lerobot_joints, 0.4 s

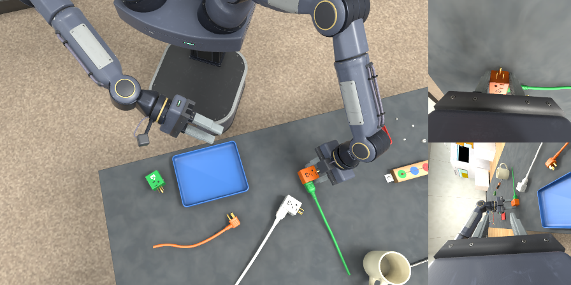R joints -11 63 36 72 32 28 -16, 528 267 228, 4 95 -31, 22 -31 -92, 46. L joints 48 47 3 59 5 63 79, 485 566 18, 21 -27 -94, 77 63 -1, 39. Torso joints 495. Camera 750 348 936, -27 -10 -96, -31 95 -1
{"right_j1.pos": -11.0, "right_j2.pos": 63.4, "right_j3.pos": 35.6, "right_j4.pos": 71.6, "right_j5.pos": 32.3, "right_j6.pos": 28.4, "right_j7.pos": -16.1, "right_grip.pos": 42, "left_j1.pos": 47.8, "left_j2.pos": 46.6, "left_j3.pos": 2.5, "left_j4.pos": 58.9, "left_j5.pos": 4.8, "left_j6.pos": 63.2, "left_j7.pos": 79.3, "left_grip.pos": 36, "t1.pos": 494.8}

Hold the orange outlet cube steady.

{"right_j1.pos": -10.9, "right_j2.pos": 63.4, "right_j3.pos": 35.6, "right_j4.pos": 71.6, "right_j5.pos": 32.3, "right_j6.pos": 28.4, "right_j7.pos": -16.2, "right_grip.pos": 42, "left_j1.pos": 46.9, "left_j2.pos": 43.7, "left_j3.pos": 2.4, "left_j4.pos": 59.3, "left_j5.pos": 4.8, "left_j6.pos": 65.7, "left_j7.pos": 79.9, "left_grip.pos": 27, "t1.pos": 494.9}
